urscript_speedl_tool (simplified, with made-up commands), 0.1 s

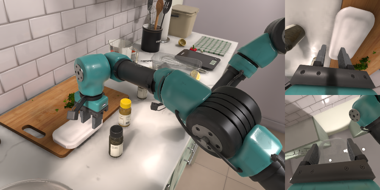R 98 355 701, -68 -70 20, -28 -1 -96, 77. L -123 492 581, -3 100 2, -87 -4 50, 36. Camera 566, 5 54 84, 100 -10 0

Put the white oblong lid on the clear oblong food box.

right: speedl(in_tool([0.000, -0.001, 0.000, 0.00, 0.00, 0.00]), a=5)
right: rq_move(69)
left: speedl(in_tool([0.044, -0.002, 0.069, 0.00, 0.00, 0.00]), a=5)
left: rq_move(157)
